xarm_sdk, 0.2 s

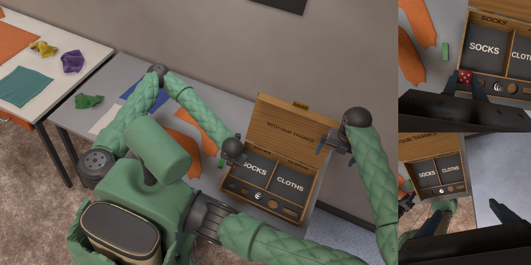R 466 -543 1256, 0 0 -100, 0 -100 0, 110. L 487 -179 954, 34 -2 -94, -8 -100 0, 29. Base. Camera -404 -351 2258, 58 24 -78, 42 -91 4
right.set_servo_cartesian([465.8, -543.2, 1256.0, -179.9, 0.1, 0.0])
right.set_gripper_position(850)
left.set_servo_cartesian([487.1, -179.3, 953.7, -179.8, -20.1, -4.8])
left.set_gripper_position(227)
base.move(0.0, 0.0, 0.0)

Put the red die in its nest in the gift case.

right.set_servo_cartesian([465.7, -543.4, 1256.0, -180.0, 0.1, 0.0])
left.set_servo_cartesian([462.2, -219.6, 943.2, -180.2, -20.2, -2.6])
left.set_gripper_position(182)
base.move(0.1, 0.0, 0.0)
